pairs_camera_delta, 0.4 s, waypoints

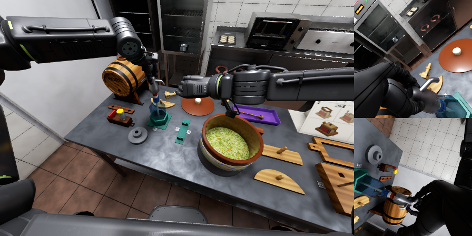R 34 -101 415, -18 -34 92, -98 16 -13, 36, tips 12 6 104, 13 73 105, 5 37 62, -8 34 56, -18 32 50. L -104 -166 509, 0 66 75, -23 73 -64, 20, tips 13 -20 104, 20 -52 105, 5 -53 105, -8 -35 47, -18 -34 43. Base. Head 3 49. Camera 547, 0 -66 -75

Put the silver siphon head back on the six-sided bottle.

R: position x=+0 y=+0 z=+0 grip=+1 thumb thumb_x=+0 thumb_y=+0 thumb_z=+0 index index_x=+0 index_y=+0 index_z=+0 middle middle_x=+0 middle_y=+0 middle_z=-1 ring ring_x=+0 ring_y=+0 ring_z=+0 little little_x=+0 little_y=+0 little_z=-1 | L: position x=+1 y=+8 z=+12 rotation rx=+1.0 ry=-1.2 rz=+1.0 grip=-15 thumb thumb_x=+2 thumb_y=-23 thumb_z=-8 index index_x=-2 index_y=+12 index_z=-5 middle middle_x=+0 middle_y=+11 middle_z=-5 ring ring_x=+0 ring_y=+0 ring_z=+0 little little_x=+1 little_y=+1 little_z=+1 | base forward=+0 left=+0 turn_left=+0.0 | head pan=-0.1 tilt=-0.1
